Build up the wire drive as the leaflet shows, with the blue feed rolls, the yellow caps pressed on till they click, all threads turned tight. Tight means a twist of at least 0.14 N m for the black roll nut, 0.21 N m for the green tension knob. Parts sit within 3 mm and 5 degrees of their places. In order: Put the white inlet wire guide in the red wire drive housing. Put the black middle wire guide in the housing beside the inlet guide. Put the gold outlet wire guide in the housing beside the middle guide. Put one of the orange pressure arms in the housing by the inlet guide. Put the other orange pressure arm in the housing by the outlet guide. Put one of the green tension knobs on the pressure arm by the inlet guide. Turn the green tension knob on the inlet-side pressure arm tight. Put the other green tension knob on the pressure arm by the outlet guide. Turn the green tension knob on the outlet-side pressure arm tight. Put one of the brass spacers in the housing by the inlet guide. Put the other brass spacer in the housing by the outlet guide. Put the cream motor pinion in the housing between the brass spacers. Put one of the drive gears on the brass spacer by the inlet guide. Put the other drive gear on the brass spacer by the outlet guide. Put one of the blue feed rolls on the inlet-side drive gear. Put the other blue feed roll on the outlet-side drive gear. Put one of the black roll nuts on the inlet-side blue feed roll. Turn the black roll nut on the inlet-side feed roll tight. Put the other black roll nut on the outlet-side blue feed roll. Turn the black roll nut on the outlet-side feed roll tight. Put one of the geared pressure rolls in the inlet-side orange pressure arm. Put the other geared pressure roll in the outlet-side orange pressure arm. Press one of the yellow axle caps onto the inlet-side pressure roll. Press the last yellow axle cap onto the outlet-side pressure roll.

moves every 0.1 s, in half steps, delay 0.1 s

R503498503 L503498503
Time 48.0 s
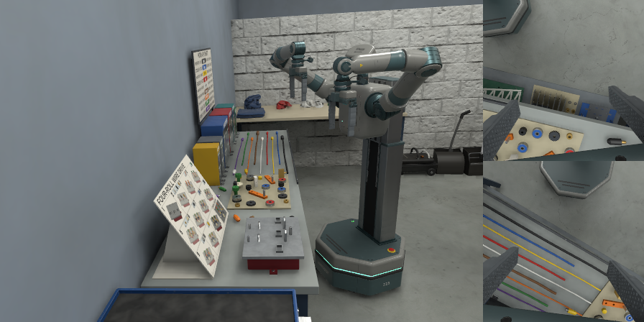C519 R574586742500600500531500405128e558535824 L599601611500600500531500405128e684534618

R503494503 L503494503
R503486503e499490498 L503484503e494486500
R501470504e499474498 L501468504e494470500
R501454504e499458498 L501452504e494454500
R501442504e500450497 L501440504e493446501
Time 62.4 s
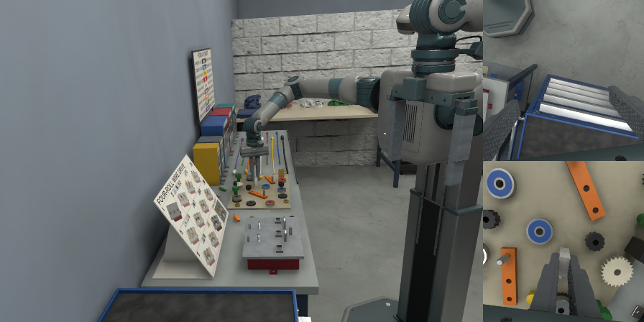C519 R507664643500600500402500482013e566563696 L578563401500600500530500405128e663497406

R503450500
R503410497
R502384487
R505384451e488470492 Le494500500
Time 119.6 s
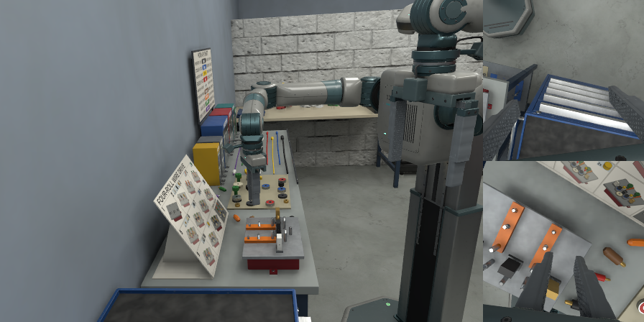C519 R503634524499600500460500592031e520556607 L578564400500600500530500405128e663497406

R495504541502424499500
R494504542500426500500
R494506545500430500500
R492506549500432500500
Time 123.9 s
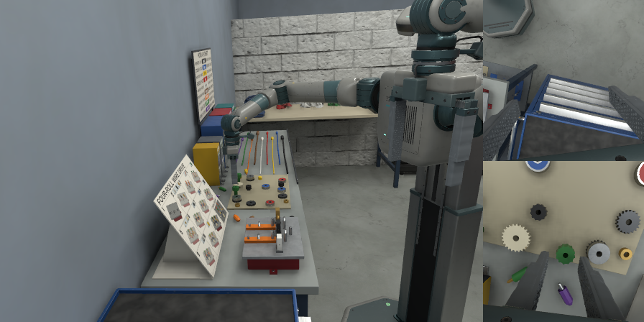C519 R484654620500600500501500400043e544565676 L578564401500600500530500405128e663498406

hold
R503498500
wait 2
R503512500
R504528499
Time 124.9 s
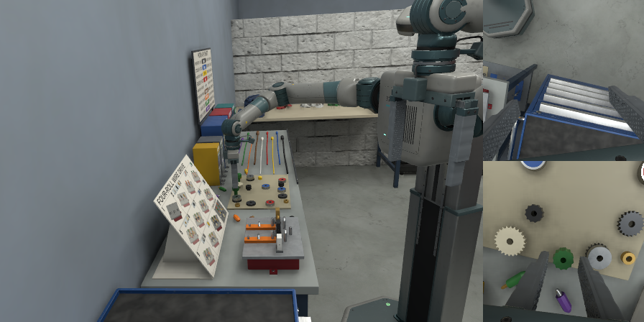C519 R484661619500600500501500400043e543568675 L578564401500600500530500405128e663498406

hold
hold
hold
hold
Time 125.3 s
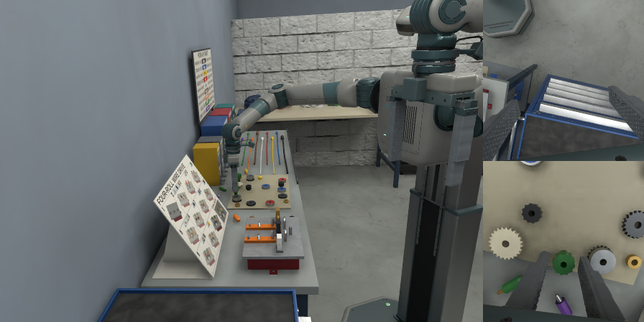C519 R484664619500600500501500400043e543569675 L578564401500600500530500405128e663498406

R503498500500500500460
R503498500500500500460
R503498500500500500466
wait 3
R501478502
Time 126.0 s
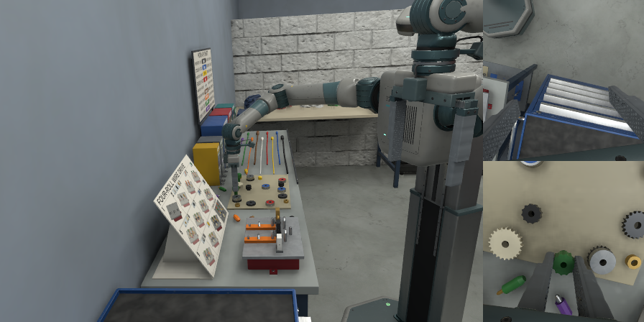C519 R484664619500600500501500400028e543569675 L578564401500600500530500405128e663498406

R501452502
R502414499
R503390492
R510384460500494500500
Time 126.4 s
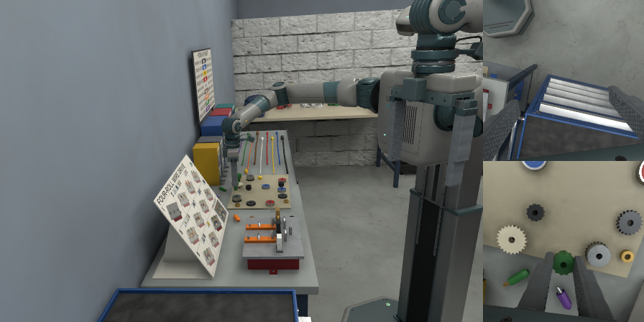C519 R484652619500600500501500400028e544565676 L578564401500600500530500405128e663498406

R516398423500490500500e471458467
R522426384502482499500e454466440 Le494494500
R524454361502474499500e444478422
R526474352502468499500e441490409
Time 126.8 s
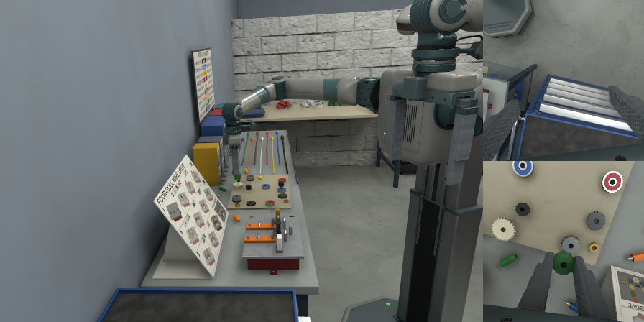C519 R487638603500600500510500400028e539559669 L578564401500600500530500405128e663497406

R528480348499466498500e441490400
R529480349499466498500
R529480349498468501500
R529480349498468501500
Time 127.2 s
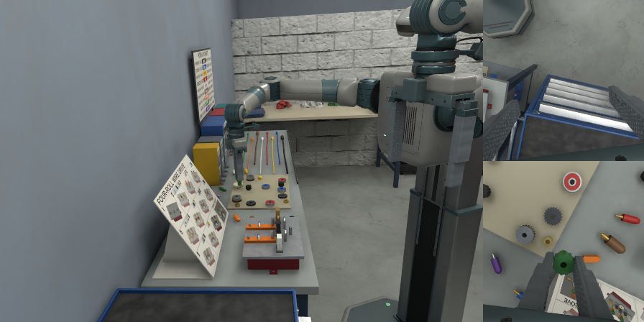C519 R491635577500600501529501404028e529557652 L578564400500600500530500405128e663498407

R529482346498466501500
R529482346499466498500
R528480348499466498500e468490367
R529480349500468500500
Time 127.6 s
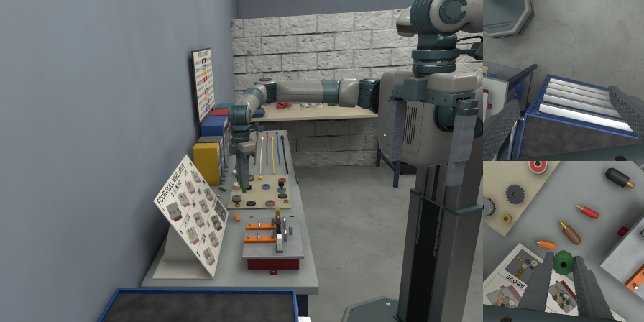C519 R495632550501600501548500412028e522556631 L578564400500600500530500405128e663498407

R527480350498468501500
R529480349498468501500
R527480350498466501500
R527482350498466501500
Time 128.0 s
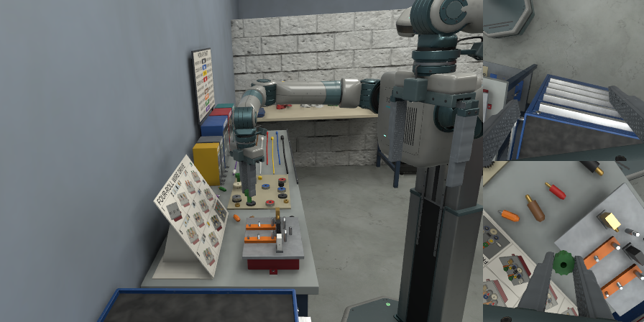C519 R500629524501600501564500423028e520555606 L578564400500600500530500405128e663498407

R526484352498468501500
R525498363498474501500
R522514381498480501500
R516538420497488503500
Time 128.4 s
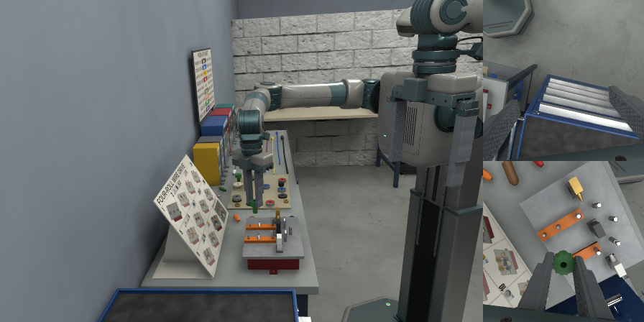C519 R504628500501600501576500435028e523556583 L578564400500600500530500405128e663498407

R509554458
R504554486
R503544500
R501524502
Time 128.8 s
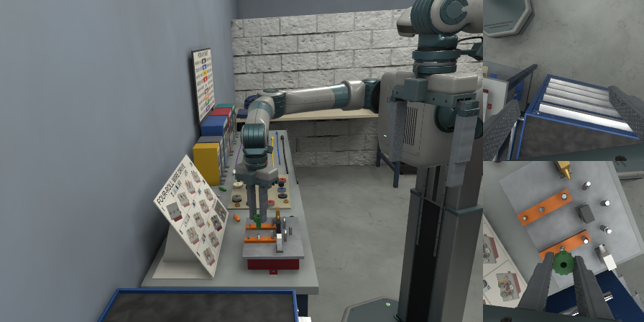C519 R505637494500600500577500437028e524561577 L578564400500600500530500405128e663498407

R503510503500500500500
hold
hold
hold
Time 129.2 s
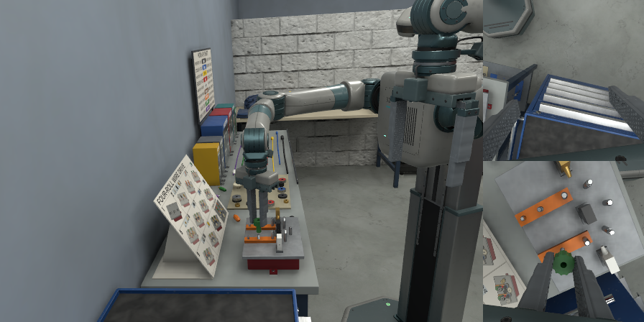C519 R505639494500600500577500437028e524562577 L578564400500600500530500405128e663498407

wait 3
R501498504
hold
R500498506
hold
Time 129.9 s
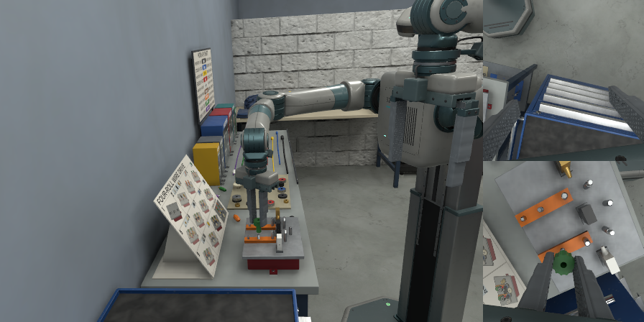C519 R505639494500600500577500437028e524562577 L578564400500600500530500405128e663498407

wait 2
R503498503
R503502503
R501506504
R500510503
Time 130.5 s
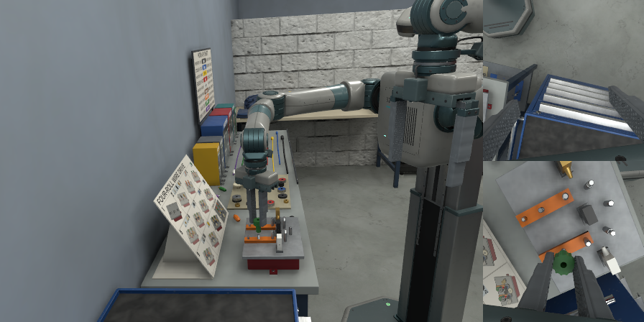C519 R505639495500600500577500437028e524562578 L578564400500600500530500405128e663498407

R500512503
R501512502
R503512503
R503512503
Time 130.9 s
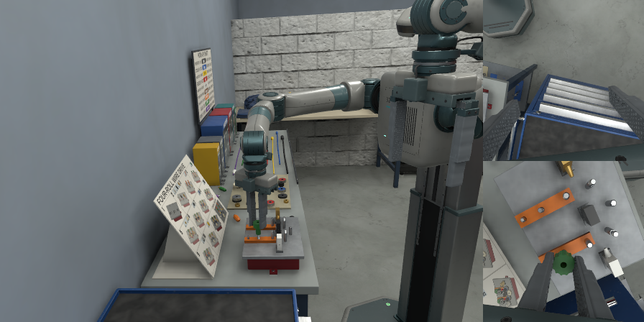C519 R504641494500600500577500437028e524564577 L578564400500600500530500405128e663498407

R501514504
R501510504
R501506504
hold
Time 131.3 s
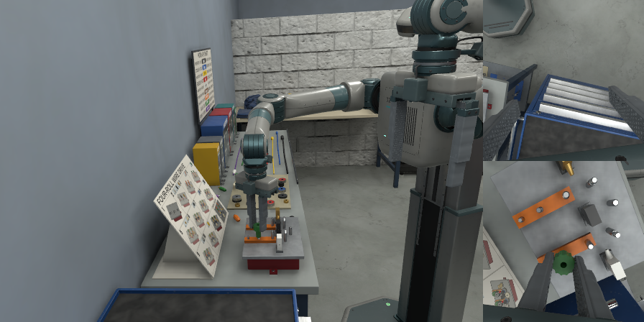C519 R504644494500600500577500437028e524565577 L578564400500600500530500405128e663498407

hold
R501500504500544500500
R501500504500588500500e502496490
R501500504500620500500
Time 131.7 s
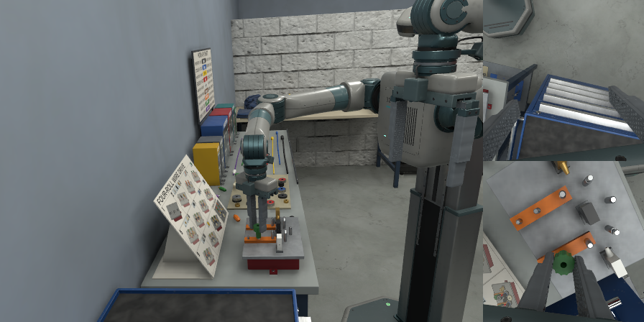C519 R504644494500600500563500422028e524565577 L578564400500600500530500405128e663498407

R501500504500630500500
R501500504500632500500
R501500504500634500500
R501500504500634500500
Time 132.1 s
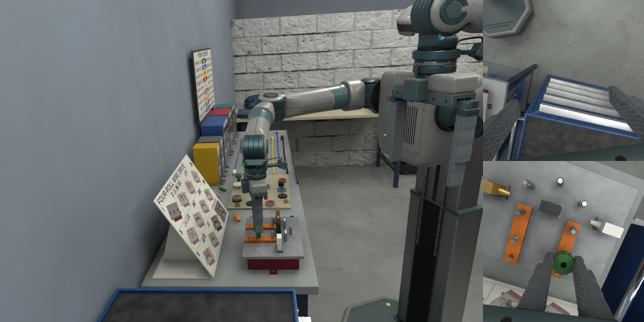C519 R504644494500600500492500400028e524564577 L578564400500600500530500405128e663497407

R501500504500634500500
R501500504500634500500
R501500504500634500500
R501500504500634500500
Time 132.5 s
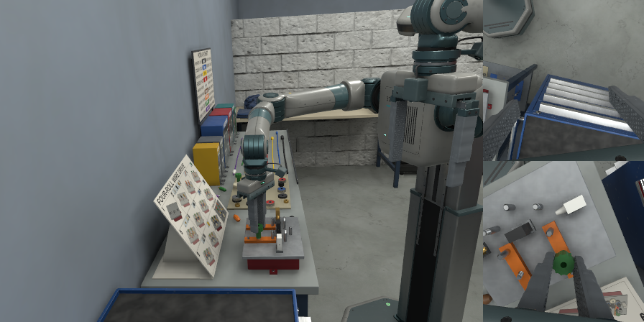C519 R504644494500600500424500436028e524564577 L578564400500600500530500405128e663497407

R501500504500634500500
R501500504500634500500
R501500504500634500500
R501500504500634500500
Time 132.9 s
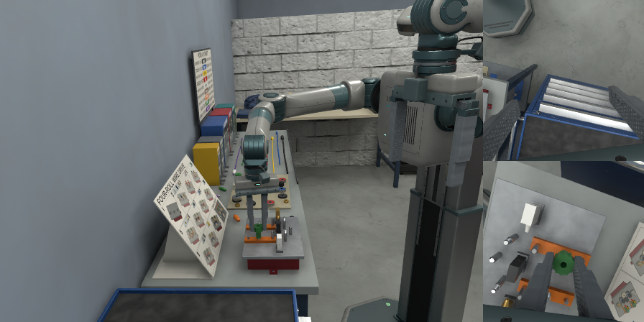C519 R504644495500600500400500508028e524564577 L578564400500600500530500405128e663497407

R501500504500632500500e502496490
R501500504500632500500
R501500504500634500500
R501500504500634500500
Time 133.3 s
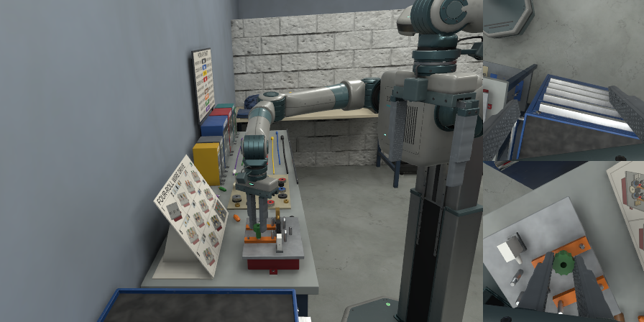C519 R505644494500600500435500576028e524563577 L578564400500600500530500405128e663497407

R501500504500634500500
R501500504500632500500
R501500504500632500500
R501500504500632500500
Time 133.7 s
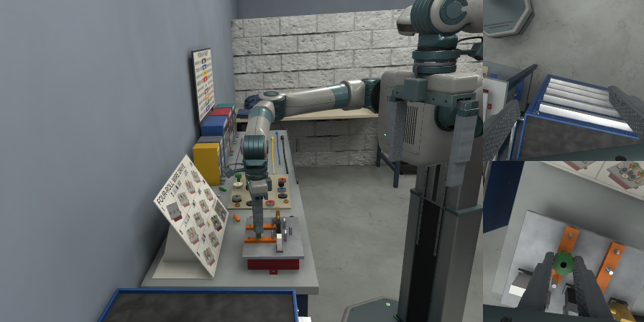C519 R505644494500600500508500600028e524562577 L578564400500600500530500405128e663497407

R501500504500634500500
R501500504500634500500
R501500504500634500500
R501500504500634500500e502492490
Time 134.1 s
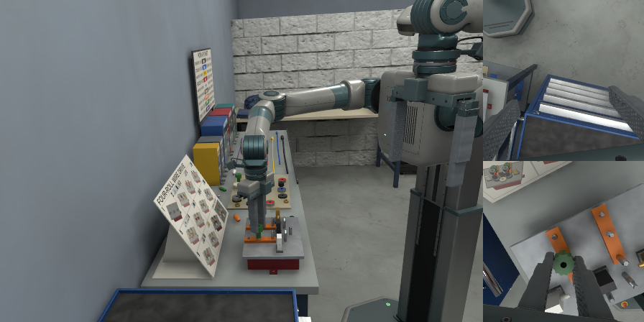C519 R505644494500600500576500565028e524562577 L578564400500600500530500405128e663497407

R501500504500626500500
R501500504500590500500
hold
hold
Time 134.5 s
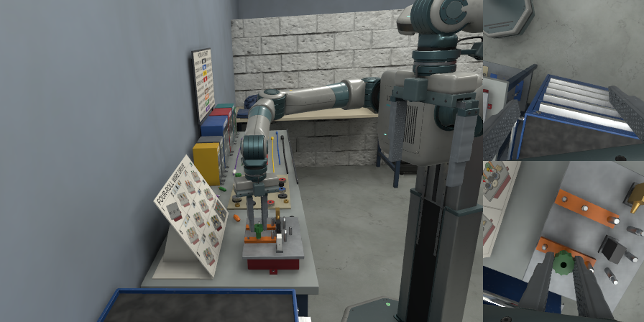C519 R505644494500600500599500513028e524560576 L578564400500600500530500405128e663497407

hold
hold
R503498503500500500500
hold
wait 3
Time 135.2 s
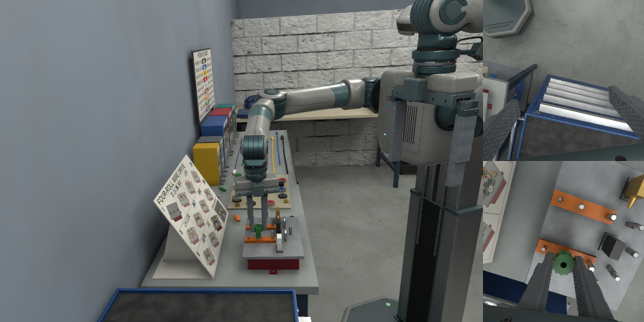C519 R505644494500600500599500511028e524560576 L578564400500600500530500405128e663497407

hold
hold
hold
R503498503500500500510
R503498503500500500508
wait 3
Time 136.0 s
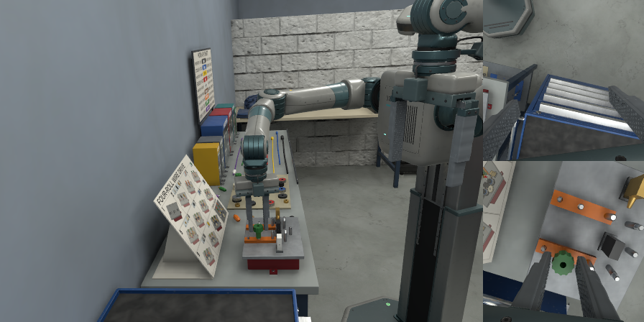C519 R505644494500600500599500511036e524560576 L578564400500600500530500405128e663497407

R500498503500472500500
R501498504500428500500
R501500504500390500500
R501500504498370501500
R501500504498366501500
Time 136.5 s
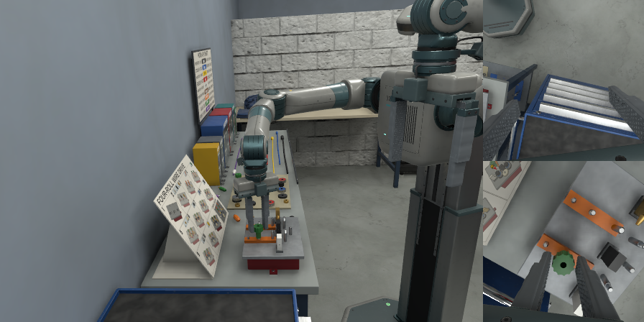C519 R505644494500600500586500551036e524561576 L578564400500600500530500405128e663497407

R501498504498364501500
R503498503500364500500
R501498502500364500500
R501498502500364500500
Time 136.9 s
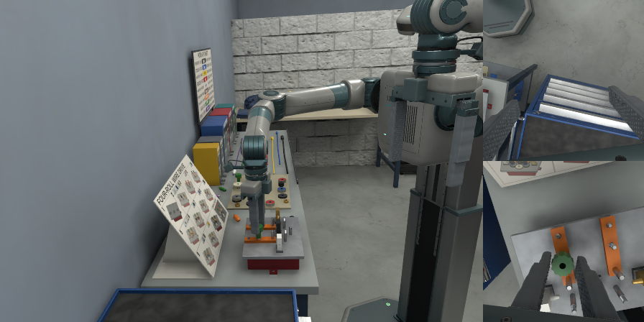C519 R504644495500600500523500597036e524562577 L578564400500600500530500405128e663497407

R501496502500364500500
R503496503500362500500
R503498503500362500500
R501498504498364501500
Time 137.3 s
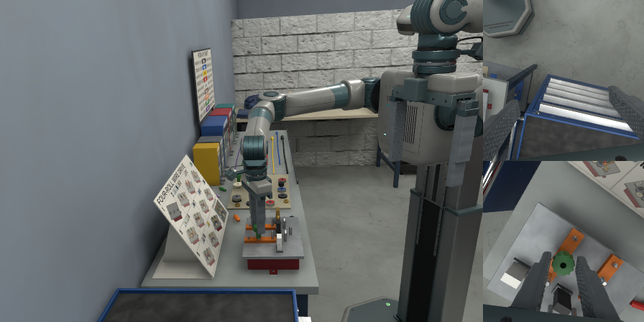C519 R505644494500600500446500584036e524563577 L578564400500600500530500405128e663497407

R501498504498364501500
R501498504500364500500
R503498503500364500500
R501498502500364500500
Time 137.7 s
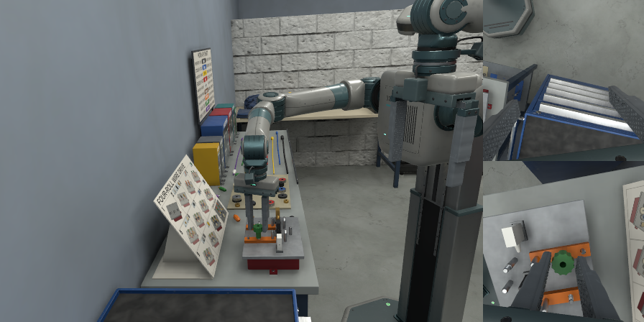C519 R504644495500600500402500519036e524563577 L578564400500600500530500405128e663497407

R501498502500364500500
R501498502500362500500
R503498503500362500500
R503498503500364500500
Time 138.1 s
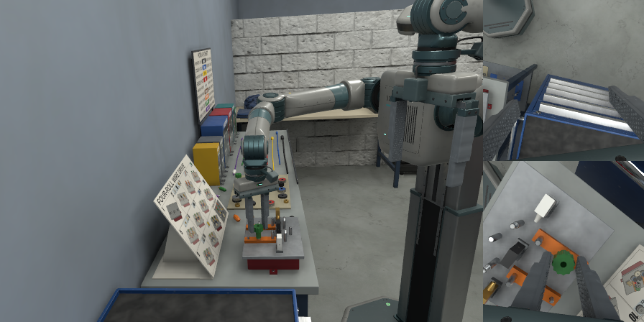C519 R504644495500600500418500442036e524564577 L578564400500600500530500405128e663497407

R503498503500364500500
R501498502500364500500
R501498502500364500500
R503498503500364500500
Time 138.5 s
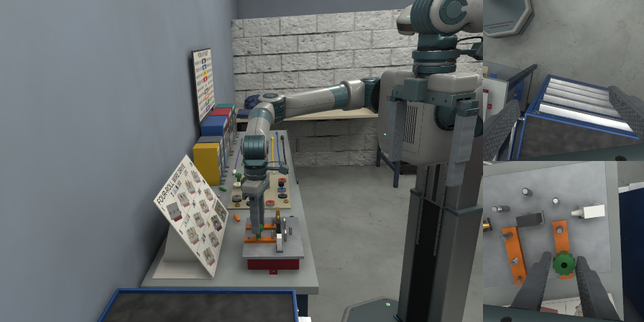C519 R504644495500600500485500401036e524564577 L578564400500600500530500405128e663497407

R503498503500364500500
R501498504500390500500
R501498504500434500500
hold
